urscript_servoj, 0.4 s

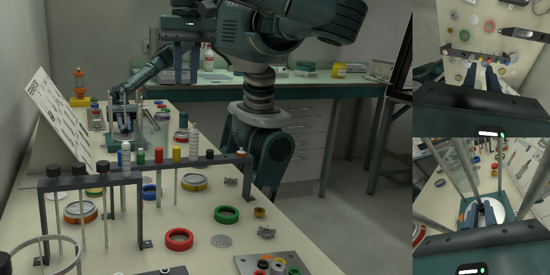R joints 43 45 -76 77 -40 51 -104, 437 -104 60, -3 91 -41, 100 3 0, 15. L joints 100 84 -83 112 -83 105 -65, 363 417 332, 0 1 -100, 100 -6 0, 22. Torso joints 496. Base. Camera 558 1124 449, -31 -89 -32, -95 31 5
servoj([0.7546, 0.7775, -1.3212, 1.3455, -0.6935, 0.8935, -1.8235]) # right
rq_move(221) # right
servoj([1.7392, 1.4705, -1.4529, 1.9507, -1.4564, 1.8381, -1.1329]) # left
rq_move(205) # left
set_torso([0.496])
set_base([0.000, 0.000, 0.0000])

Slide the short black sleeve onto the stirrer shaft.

servoj([0.7531, 0.7806, -1.3211, 1.3516, -0.6949, 0.8896, -1.8226]) # right
rq_move(196) # right
set_base([0.000, 0.000, 0.0001])
